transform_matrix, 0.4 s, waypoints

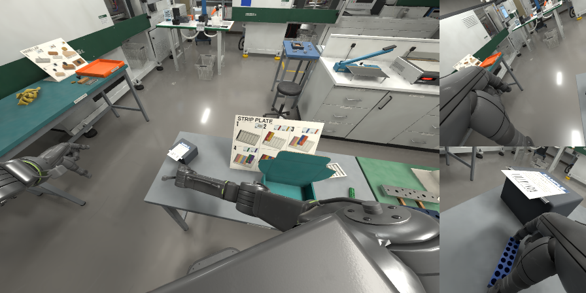R 562 57 15, 12 32 -94, 94 -34 0, 47, tips 12 -3 105, 13 77 106, 6 36 57, -8 34 51, -17 33 46. L 498 276 355, 29 -22 -93, -96 -7 -29, 59, tips 13 10 103, 13 -86 105, 5 -36 62, -9 -34 56, -18 -33 50. Base. Head -19 50. Camera 126 -23 725, 60 -21 -77, -33 -95 0
right matrix: 0.318 0.941 0.116 0.562 0.884 -0.338 0.323 0.057 0.343 0.000 -0.939 0.015; gripper: 0.047; thumb: 0.012 -0.003 0.105; index: 0.013 0.077 0.106; middle: 0.006 0.036 0.057; ring: -0.008 0.034 0.051; little: -0.017 0.033 0.046
left matrix: 0.002 -0.956 0.295 0.498 -0.974 -0.069 -0.218 0.276 0.228 -0.286 -0.931 0.355; gripper: 0.059; thumb: 0.013 0.010 0.103; index: 0.013 -0.086 0.105; middle: 0.005 -0.036 0.062; ring: -0.009 -0.034 0.056; little: -0.018 -0.033 0.050
base: 0.000 0.000 0.000
head: -0.332 0.874

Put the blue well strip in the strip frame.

right matrix: 0.292 0.950 0.110 0.561 0.889 -0.312 0.336 0.033 0.353 -0.001 -0.936 0.057; gripper: 0.032; thumb: 0.013 0.011 0.107; index: 0.014 0.063 0.106; middle: 0.006 0.036 0.054; ring: -0.009 0.034 0.049; little: -0.017 0.033 0.044
left matrix: 0.002 -0.956 0.295 0.498 -0.974 -0.069 -0.216 0.276 0.227 -0.286 -0.931 0.355; thumb: 0.013 0.010 0.104; index: 0.013 -0.089 0.104; middle: 0.005 -0.037 0.061; ring: -0.009 -0.034 0.055
head: -0.331 0.874
